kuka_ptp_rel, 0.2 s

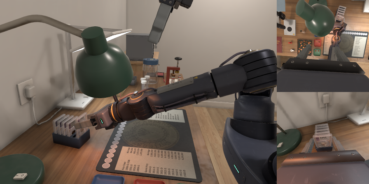R joints -66 89 -70 83 -36 2 105, 681 15 89, 90 -16 -41, -19 -98 -4, 63. L joints -59 12 -34 76 -21 86 22, 448 143 386, 32 4 -95, -1 -100 -5, 84. Torso joints 399. Camera 430 592 415, 11 -94 -33, -99 -13 3

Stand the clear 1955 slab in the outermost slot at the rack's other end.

R: PTP_REL {A1 -0.02, A2 -0.02, A3 0.12, A4 -0.15, A5 0.02, A6 0.21, A7 -0.06}
R: GRIP(56.3)
